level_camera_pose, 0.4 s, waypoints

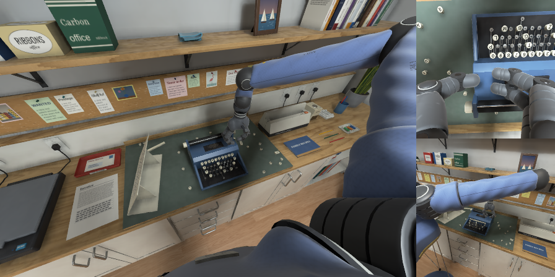R 151 607 579, -1 100 -2, -97 -1 -25, 19, tips 0 -22 158, 15 20 160, -15 20 160. Base. Head -20 45. Camera 784, 0 71 70, 100 0 0
R538652395499600498403499475019t500500500i500500500m500500500 B500500500 E500500

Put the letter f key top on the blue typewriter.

R564668413499600499401499513020
